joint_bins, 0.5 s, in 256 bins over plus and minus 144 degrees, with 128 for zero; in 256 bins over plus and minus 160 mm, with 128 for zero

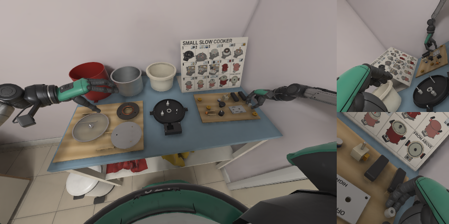R joints 51 86 -73 79 104 -28 -16, 463 -567 25, 0 1 -100, 100 0 0, 23, tips 15 28 124, 24 65 125, 7 66 125, -10 40 67, -21 39 60. L joints 14 59 -10 109 122 -55 -63, 446 177 192, 20 -55 -81, -27 76 -59, 96, tips 15 12 123, 21 -106 124, 4 -106 125, -13 -107 122, -28 -104 102. Torso joints 314. Base. Head -9 48. Camera 103 -13 513, 61 -10 -79, -16 -99 1

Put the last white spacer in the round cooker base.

128 128 128 128 128 128 128 22 128 135 128 128 121 128 128 121 128 128 128 128 128 128 128 128 128 128 128 128 128 128 255 128 128 128 128 128 128 128 128 128 128 128 128 128 128 128 128 128 128 128 128 128
